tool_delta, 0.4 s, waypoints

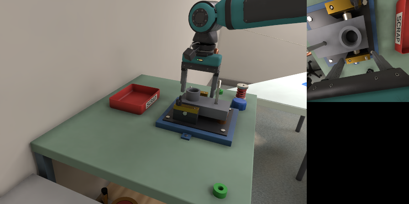R 153 271 666, 0 100 0, -91 0 41, 84. Camera 1190, 2 43 90, 100 -4 0

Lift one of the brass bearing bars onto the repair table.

R500500500500499500472
